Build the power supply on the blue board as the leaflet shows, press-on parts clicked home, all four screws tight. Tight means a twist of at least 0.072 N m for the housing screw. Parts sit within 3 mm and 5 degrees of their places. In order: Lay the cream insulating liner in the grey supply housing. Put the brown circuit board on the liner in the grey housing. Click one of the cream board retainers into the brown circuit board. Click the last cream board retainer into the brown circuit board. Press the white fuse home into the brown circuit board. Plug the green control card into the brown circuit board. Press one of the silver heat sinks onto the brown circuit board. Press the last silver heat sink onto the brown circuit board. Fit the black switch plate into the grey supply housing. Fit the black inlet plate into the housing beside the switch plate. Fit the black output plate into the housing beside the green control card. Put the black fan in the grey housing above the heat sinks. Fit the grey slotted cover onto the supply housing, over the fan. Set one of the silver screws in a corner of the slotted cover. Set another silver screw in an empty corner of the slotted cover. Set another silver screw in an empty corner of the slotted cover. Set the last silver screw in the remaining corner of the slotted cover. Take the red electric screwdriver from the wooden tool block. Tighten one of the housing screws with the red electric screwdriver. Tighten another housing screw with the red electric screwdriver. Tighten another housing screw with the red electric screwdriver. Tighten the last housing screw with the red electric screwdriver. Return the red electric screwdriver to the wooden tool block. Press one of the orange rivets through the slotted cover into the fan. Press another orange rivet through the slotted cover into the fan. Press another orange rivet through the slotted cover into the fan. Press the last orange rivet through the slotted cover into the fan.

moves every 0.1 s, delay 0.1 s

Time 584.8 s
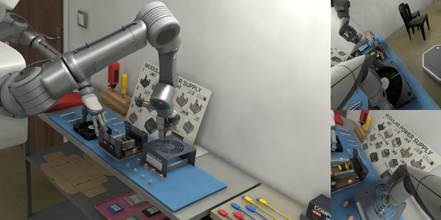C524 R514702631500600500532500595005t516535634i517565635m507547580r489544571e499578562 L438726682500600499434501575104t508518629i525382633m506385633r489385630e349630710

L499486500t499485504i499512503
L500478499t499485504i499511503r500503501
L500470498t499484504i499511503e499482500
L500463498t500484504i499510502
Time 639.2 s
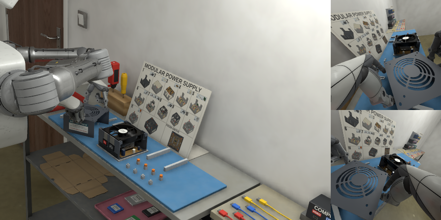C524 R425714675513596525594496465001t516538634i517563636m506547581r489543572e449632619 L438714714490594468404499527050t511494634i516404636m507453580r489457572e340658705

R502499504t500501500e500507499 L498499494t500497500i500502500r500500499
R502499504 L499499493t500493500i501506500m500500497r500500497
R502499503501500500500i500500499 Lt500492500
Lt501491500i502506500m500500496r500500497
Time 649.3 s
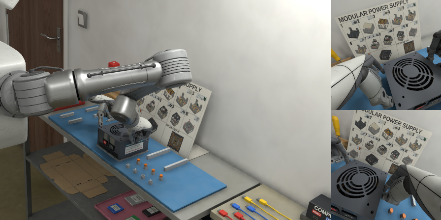C524 R488712637487596524578495562000t517540634i518560635m507547576r489544567e512608555 L462712668523594475427500432050t511495633i514404635m507453579r489456570e349679695

R500499497t499496500i499505501m500499504r500500504 L498500501t500502500i502497500m500500501
R501499496t499496500i499505501m500500502 L497499502
R502499495m500500502 L496499502t500502500
R502497495i500501500 L496497502
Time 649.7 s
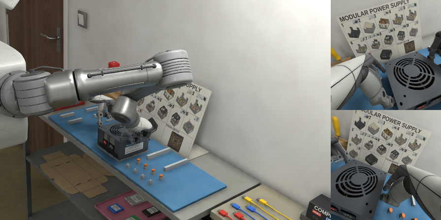C524 R489712636486596524578495562003t516536634i517565636m507547579r489544571e512608554 L461712669523594475427500432053t511496634i516402635m507453580r489456571e348679695

R502488496 L497489502
R501478497 L498478502
R500473498 L498472501
R500474498 L498474500
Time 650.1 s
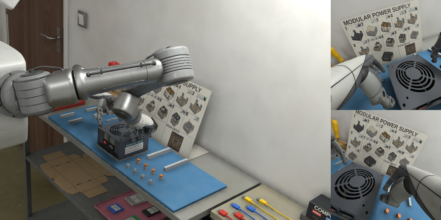C524 R490707635486596524578495562004t516536634i517565635m507547580r489544571e512604551 L460707670524594475427500432054t511497634i516401635m507453580r489456571e347677696

R500483499 L499483499
hold
hold
L500499500
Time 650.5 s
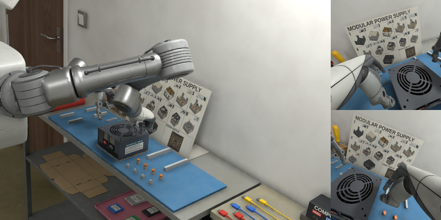C524 R490701634486596524578495562004t516536634i517565635m507547580r489544571e512599549 L460701670523594475427500432054t511497634i516401635m507453580r489456571e348673698

hold
hold
hold
R499499499 L499500500
R499499499 L499500500
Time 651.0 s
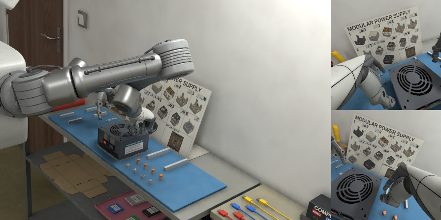C524 R490701634486596524578496562004t516536634i517565635m507547580r489544571e512599549 L460701670523594475427500432054t511497634i516401635m507453580r489456571e348673698

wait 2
Rt500499501i500502501
Rt498489502i499514502
Rt495473502i498530502
Rt494462499i499539499
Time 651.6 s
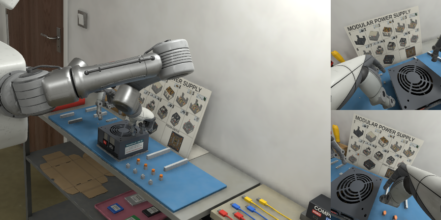C524 R490701634486596524578496562014t515530636i516573637m507547580r489544571e512599549 L460701670523594475427500432054t511497634i516401635m507453580r489456571e348673698

Rt495468498i500530497
Rt497478496i501518496
Rt499490498
hold
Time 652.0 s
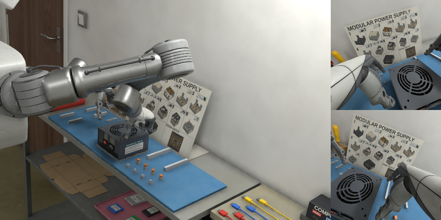C524 R490701634486596524578496562069t509492634i516607636m507547580r489544571e512599549 L460701670523594475427500432054t511497634i516401635m507453580r489456571e348673698

hold
R494509485494499496500t501506501i500499500e497498509 L498500505503507501500
R488520470489498493500t502509501i500495500e495500515 L497502511506514502500e492481510
R486524465487498492500t502511501i500493500e495504519 L497502515507517502500
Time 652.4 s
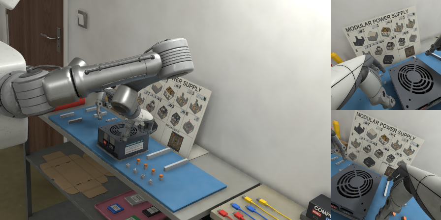C524 R488704630489598519578496563067t509493634i516605636m507547580r489544571e511599550 L460702672521595476423501437054t511497634i516401635m507453580r489456571e347672699

R486524466487498492500t502510500i500495499 L497502515506518502500
R489524473489498493500t502510498i500497498 L497502515506518502500
R493525480492498495500t502509496i500496499 L497503514507518502500
R496524489t502509492i500493496 L497502514507517502500
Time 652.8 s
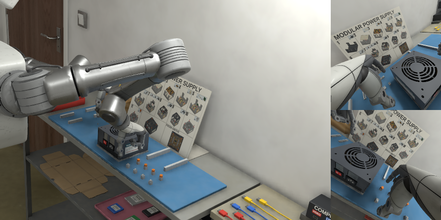C524 R484714618498600503576500565049t512507633i516598636m507547580r489544571e510602557 L458703679512597481409503459054t511497634i516401635m507453580r489456571e344663703

R498522495t503509490i500491493 L497503514507517502500
R499514498t502510492i500490490 L497502514507517502500
Rt502510496i500491492 L497502513506517502500
R499500499500500499500t501508499i500490495 L497501513506518502500
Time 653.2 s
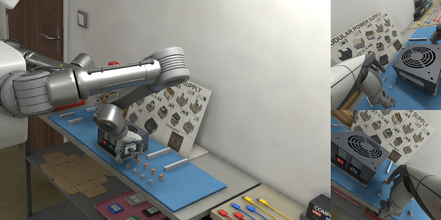C524 R483722616499600500575500566031t515519623i516585627m507547580r489544571e510609560 L457705685506599489401504483054t511497634i516401635m507453580r489456571e342655706

Ri501490498 L496503514507518502500
R500499499i501491500 L497503514507517502500
Rt501502500i501495500 L497502512506516503500
Rt501503500i501495500 L498500507504510502500
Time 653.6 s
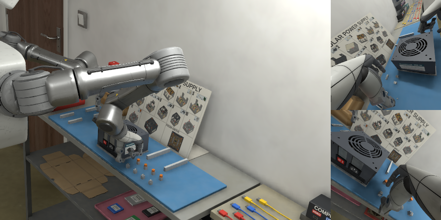C524 R483722616500600500575500566019t515525623i517574624m507547580r489544571e510609561 L456707692501600498400501509054t511497634i516401635m507453580r489456571e343648708

Rt501504500i501495500 L499499502
Rt501505500
Rt501505500 L499499499500500500500
Rt500504499i500496498
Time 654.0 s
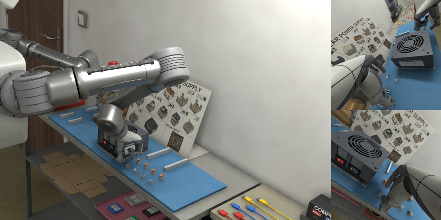C524 R483722616500600500575500566012t516530622i518569624m507547580r489544571e510609561 L456707693500600500401500515054t511497634i516401635m507453580r489456571e344645708

Rt500502500i499500500 L500499499
hold
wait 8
L500500498
hold
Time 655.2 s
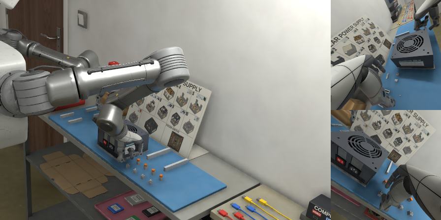C524 R483722616500600500575500566009t517533622i518568624m507547580r489544571e510609561 L456707693500600500401500515054t511497634i516401635m507453580r489456571e344645708

hold
hold
R499506499
R499511500
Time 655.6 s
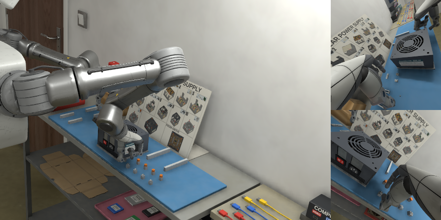C524 R483722616500600500575500566009t517533622i518568624m507547580r489544571e510609561 L456707693500600500401500515054t511497634i516401635m507453580r489456571e344645708

R499513500
R500511499
hold
hold
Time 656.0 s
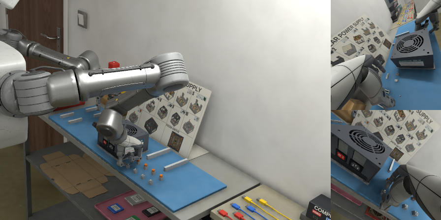C524 R483727616500600500575500566009t517533622i518568624m507547580r489544571e510613562 L456707693500600500401500515054t511497634i516401635m507453580r489456571e344645708

R499500499
R499500499
hold
hold
Rt501504500i501496500
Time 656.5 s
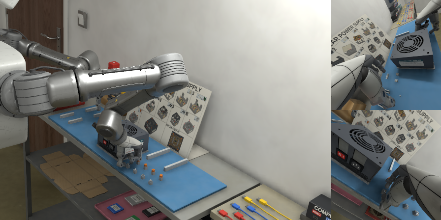C524 R483727616500600500575500566009t517533622i518568624m507547580r489544571e510614562 L456707693500600500401500515054t511497634i516401635m507453580r489456571e344645708

Rt501505500i501494500
Rt501505500
Rt501505500i501494500
Rt501505500i501494500
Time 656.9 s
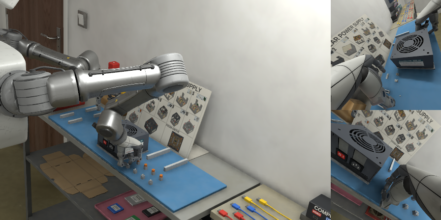C524 R483727616500600500575500566001t518538623i519563624m507547580r489544571e510614562 L456707693500600500401500515054t511497634i516401635m507453580r489456571e344645708

Rt501505500i500499499
Rt501505500
Rt500503498i500495497
Rt500505498i501491497m500500497r500500497
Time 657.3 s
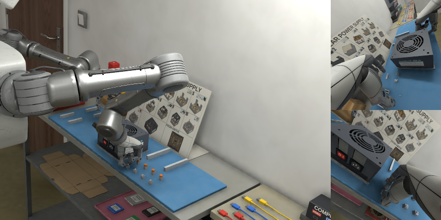C524 R483727616500600500575500566000t518542623i519563624m507547580r489544571e510614562 L456707693500600500401500515054t511497634i516401635m507453580r489456571e344645708

Rt500505497i501490496
Rt501507497i502490496m500500496r500500497
Rt501508496m500500497r500500497
Rt501509496i502489495m500500497r500500497
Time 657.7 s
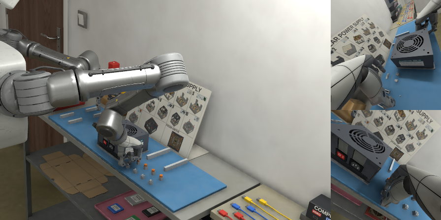C524 R483727617500600500575500566000t518541623i519561624m507547576r489544568e510614562 L456707693500600500401500515054t511497634i516401635m507453580r489456571e344645708

Rt501509497m500500497r500500497
R499498498t500507498m500500497r500500497
R499494498t500507498m500500497r500501497
R499488498t500507497m500500497r500501497e499488499
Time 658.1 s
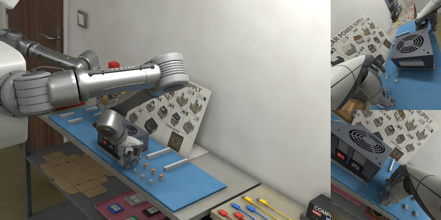C524 R483727617500600500575500566000t518543622i519560624m507547572r489544564e510614562 L456707693500600500401500515054t511497634i516401635m507453580r489456571e344645708

R499481499t500508496m500500497e499482497 L499499498
R502475506501500500500t500508496m500501497r500501498e497477498
R507471518502500499500t500508497e496476499
R512470530503500499500t500508497r499501499e494478502
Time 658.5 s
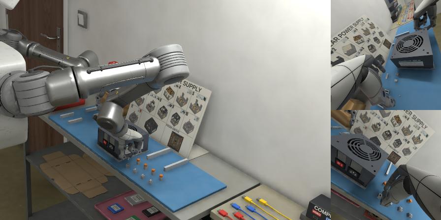C524 R484719618500600501575499566000t518542622i519559624m507548569r489545561e510607561 L456707693500600500401500515054t511497634i516401635m507453580r489456571e344645708

R515472539505500498500t500508497r499501499e493482506
R516473543506500498500t500509497
R517473544506500498500t500509497
R516475541505500498500t500509496
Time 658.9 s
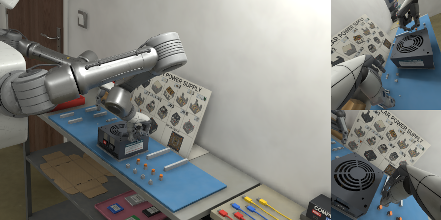C524 R491707635503600507575493565000t518542623i519559624m507548568r488546560e507599563 L456707693500600500401500515054t511497634i516401635m507453580r489456571e344645708

R515479538505499497500t500509496
R511492528505499498500t500509496
R506509514503500499500t500508496
R502516503t500508496
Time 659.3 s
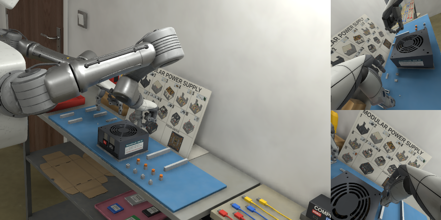C524 R497701649506599513574487565000t518542622i519559624m507548568r488546560e505596567 L456707693500600500401500515054t511497634i516401635m507453580r489456571e344645708

R500510499t500509496
Rt500509497i502492496
Rt500509497
Rt500509497
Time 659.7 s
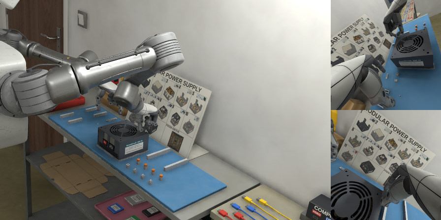C524 R497705650506599514575486565000t518542622i520559624m507548568r488546560e505600569 L456707693500600500401500515054t511497634i516401635m507453580r489456571e344645708

Rt500508496
Rt500508496
Rt500508496 L500499499
Rt500508497
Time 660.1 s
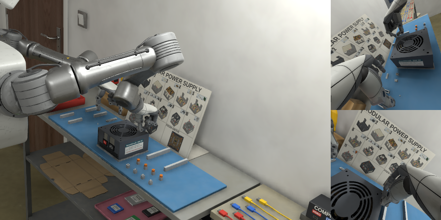C524 R497705650506599514575486565000t518542622i520560624m507548568r488546560e505600569 L456707693500600500401500515054t511497634i516401635m507453580r489456571e344645708

R500499498t500508497
Rt500508497
Rt500508497
Rt500508497
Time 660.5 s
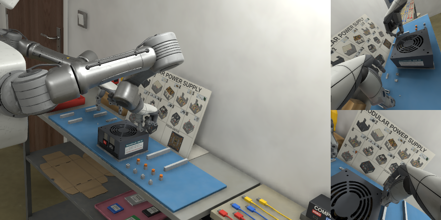C524 R497705650506599514575486565000t518542622i520560624m507548568r488546560e505600569 L456707693500600500401500515054t511497634i516401635m507453580r489456571e344645708

Rt500508496
R500500499t500508496
R501501500t500508497
R501502500t500508497
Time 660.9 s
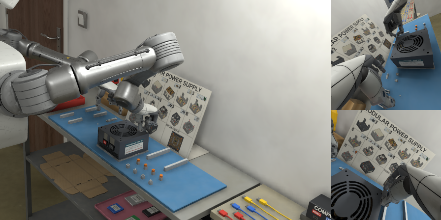C524 R497705650506599514575486565000t518542622i520560624m507548568r488546560e505600569 L456707693500600500401500515054t511497634i516401635m507453580r489456571e344645708

R500503499t500508497
R500503499t500508497
R500502499t500508497
R499502499t500508497
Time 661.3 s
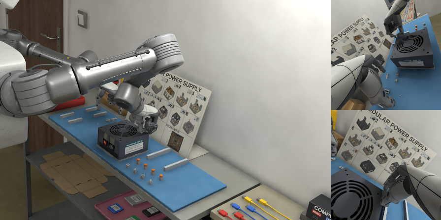C524 R498707650506599514575486565000t518542622i520560624m507548568r488546560e505602569 L456707693500600500401500515054t511497634i516401635m507453580r489456571e344645708

R499503498t500508497
R499504498t500508497
Rt500508497
Rt500508497
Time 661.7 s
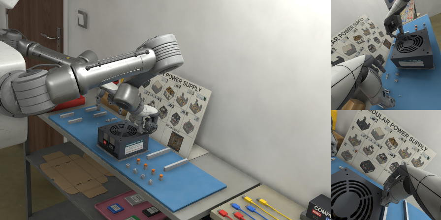C524 R498707650507599514575486565000t518542622i520560624m507548568r488546560e505602569 L456707693500600500401500515054t511497634i516401635m507453580r489456571e344645708

Rt500508497
Rt500508497
R499503499t500508497
R499499499t500508497
R499495499t500508497
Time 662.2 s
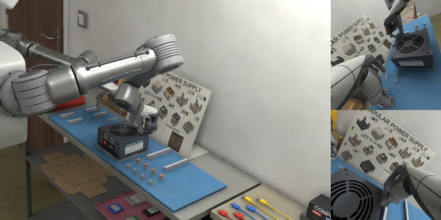C524 R498707650506599514575486565000t518542622i520560624m507548568r488546560e505602569 L456707693500600500401500515054t511497634i516401635m507453580r489456571e344645708

R499495499t500508497
Rt500508497
Rt500505497i500494497
Rt500503498i500496498r500500501
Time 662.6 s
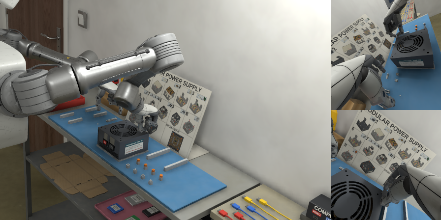C524 R497706650506599514575486565000t518542622i520560624m507548568r488546560e505601569 L456707693500600500401500515054t511497634i516401635m507453580r489456571e344645708

Rt500503498m500500501r501499502
Rt500503499m500500502
R499499498t499503499r500499502
R499500498
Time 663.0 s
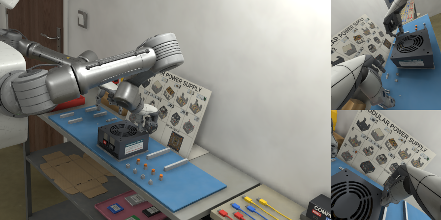C524 R498706650506599514575486565000t518542622i519560624m507548569r489545562e505601569 L456707693500600500401500515054t511497634i516401635m507453580r489456571e344645708

R499501498
R500503498t499504499m500499501
R500503499
hold
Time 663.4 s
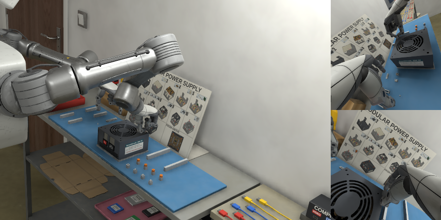C524 R497707650506599514575486565000t518542622i519560624m507548570r489545563e505602569 L456707693500600500401500515054t511497634i516401635m507453580r489456571e344645708

Rt499504499
Rt500505499i501495498
Rt499504499i500496498
Rt500505498i501494497m500501499r500501499
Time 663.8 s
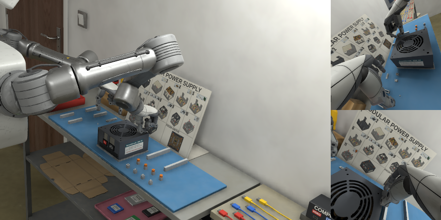C524 R497707650506599514575486565000t518542622i520560624m507547571r489545563e505602569 L456707693500600500401500515054t511497634i516401635m507453580r489456571e344645708

R499497498t500506498m500501498
R500494498t500507497i502493496r500501498
Rt500506498i501493497m500500498
R500497499t499503498i500496498m500500499
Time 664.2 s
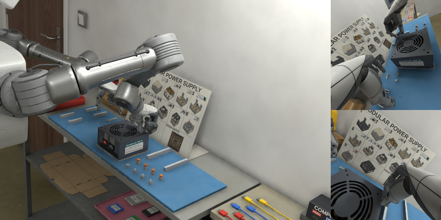C524 R497706650506599514575486565000t518542622i520560624m507548569r489546561e505601569 L456707693500600500401500515054t511497634i516401635m507453580r489456571e344645708

Rt499503499m500500501r500500501
Rt499503499r500499502
Rt499503499m499500502
R499500498t499504499
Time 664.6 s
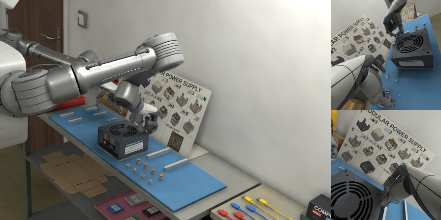C524 R497705650506599514575486565000t518542622i519560624m507548569r489546562e505601569 L456707693500600500401500515054t511497634i516401635m507453580r489456571e344645708

R498501498t499504498m500500502
R498502498t499504498
R499502499t499504498
R500503499t499504499e498502504
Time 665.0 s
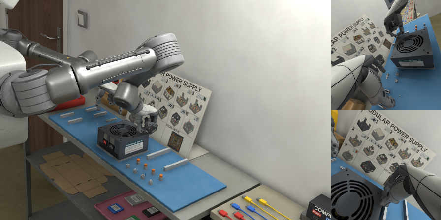C524 R497706650506599514574486565000t518542622i519560624m507548571r489545563e505601569 L456707693500600500401500515054t511497634i516401635m507453580r489456571e344645708

R500503499t499503499
Rt499503499
Rt499504499i501494498
Rt499505498i501493497m500500499r500500499
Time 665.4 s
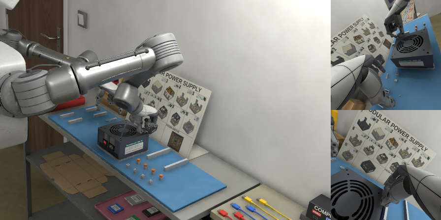C524 R497707650506599514574486565000t518542622i519560624m507548571r489545563e505601570 L456707693500600500401500515054t511497634i516401635m507453580r489456571e344645708

Rt499506498m500500498r500501499
Rt499507498i502491496m500500497r500501498
R499498498t499508498i502490495
R499495498t499507498
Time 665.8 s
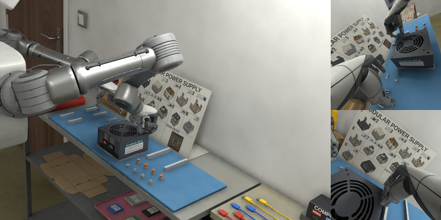C524 R497707650506599514574486565000t519543621i519560625m507548569r489546561e505601570 L456707693500600500401500515054t511497634i516401635m507453580r489456571e344645708

R499495498t499508497
R500497498t499508497m500501499
Rt499507497i502491495
Rt498504499i501494497
